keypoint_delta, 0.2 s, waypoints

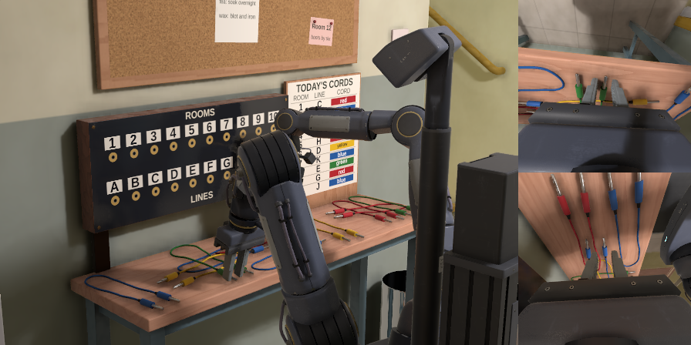R 38 533 1769, -19 97 -18, 69 0 -72, 25. L -59 611 1546, -19 97 18, -70 -1 -71, 25. Base. Camera 630, 0 24 97, 100 0 0

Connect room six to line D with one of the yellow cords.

R500500500 L500504500500499500500499499 B500500500
